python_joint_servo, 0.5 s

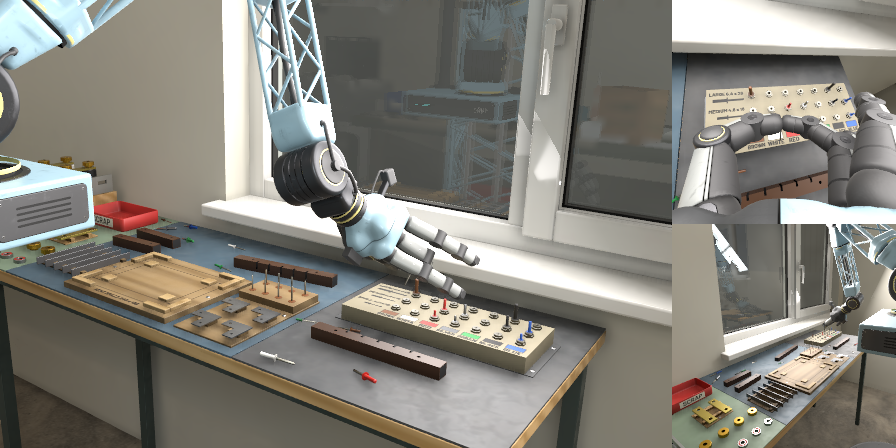R joints 23 47 -32 130 -41 -55 107, 553 -449 120, 70 -29 -65, -24 -96 16, 0, tips 0 -13 158, 30 99 175, 0 5 160, -30 99 175. Torso joints 513. Camera -450 -945 509, 80 53 -27, 55 -83 2
arm.servo_j([0.400, 0.820, -0.558, 2.267, -0.710, -0.961, 1.873])
arm.gripper.move(0.000)
arm.move_thumb(0.000, -0.013, 0.158)
arm.move_index(0.030, 0.099, 0.175)
arm.move_middle(0.000, 0.005, 0.160)
arm.move_ring(-0.030, 0.099, 0.175)
torso.move(0.513)

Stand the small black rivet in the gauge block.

arm.servo_j([0.490, 0.975, -0.491, 2.080, -0.235, -0.973, 2.037])
arm.move_thumb(0.000, -0.008, 0.154)
arm.move_middle(0.000, 0.000, 0.158)
arm.move_ring(-0.030, 0.094, 0.177)
